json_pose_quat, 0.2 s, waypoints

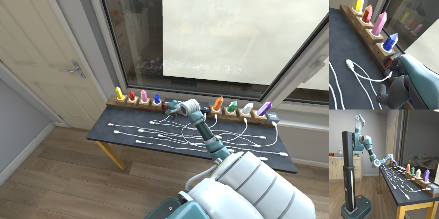R 499 -354 92, 13 11 -99, 98 -19 11, 12, tips 17 28 107, 17 66 108, 6 44 74, -10 40 66, -21 39 60. Base. Head -35 48. Camera 117 -50 693, 55 -38 -75, -57 -82 0
{"arm": {"position": [0.499, -0.354, 0.092], "rotation": [0.000, -0.765, -0.638, -0.086], "gripper": 0.012, "thumb": [0.017, 0.028, 0.107], "index": [0.017, 0.066, 0.108], "middle": [0.006, 0.044, 0.074], "ring": [-0.010, 0.040, 0.066], "little": [-0.021, 0.039, 0.060]}, "base": [0.000, 0.000, 0.000], "head": [-0.608, 0.838]}

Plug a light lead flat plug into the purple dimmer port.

{"arm": {"position": [0.534, -0.310, 0.092], "rotation": [0.029, -0.796, -0.592, -0.122], "thumb": [0.017, 0.027, 0.107], "ring": [-0.010, 0.040, 0.065], "little": [-0.022, 0.039, 0.060]}}
